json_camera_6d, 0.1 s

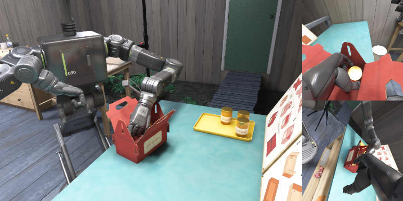R -269 54 815, 23 95 21, 72 -31 62, 57, tips 15 -2 124, 15 96 126, 7 44 74, -10 41 66, -21 39 60. L -92 141 884, -42 83 37, 1 -40 91, 37, tips 15 -11 124, 16 -81 125, 6 -45 63, -10 -43 56, -22 -41 51. Base. Camera 554, -5 -92 -40
{"right": {"position": [-0.269, 0.054, 0.815], "rotation": [-0.658, -0.012, 0.753, 0.718, -0.313, 0.622], "gripper": 0.057, "thumb": [0.015, -0.002, 0.124], "index": [0.015, 0.096, 0.126], "middle": [0.007, 0.044, 0.074], "ring": [-0.010, 0.041, 0.066], "little": [-0.021, 0.039, 0.060]}, "left": {"position": [-0.092, 0.141, 0.884], "rotation": [-0.908, -0.386, -0.161, 0.009, -0.403, 0.915], "gripper": 0.037, "thumb": [0.015, -0.011, 0.124], "index": [0.016, -0.081, 0.125], "middle": [0.006, -0.045, 0.063], "ring": [-0.010, -0.043, 0.056], "little": [-0.022, -0.041, 0.051]}, "base": [0.000, 0.000, 0.000]}

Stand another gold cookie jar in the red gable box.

{"right": {"position": [-0.269, 0.054, 0.815], "rotation": [-0.658, -0.011, 0.753, 0.718, -0.312, 0.622], "gripper": 0.057, "thumb": [0.015, -0.002, 0.125], "index": [0.015, 0.096, 0.126], "middle": [0.006, 0.044, 0.073], "ring": [-0.010, 0.041, 0.065], "little": [-0.021, 0.039, 0.059]}, "left": {"position": [-0.093, 0.138, 0.883], "rotation": [-0.908, -0.386, -0.162, 0.009, -0.404, 0.915], "gripper": 0.040, "thumb": [0.016, -0.008, 0.124], "index": [0.016, -0.081, 0.125], "middle": [0.006, -0.044, 0.063], "ring": [-0.010, -0.042, 0.056], "little": [-0.022, -0.041, 0.051]}, "base": [0.000, 0.000, 0.000]}
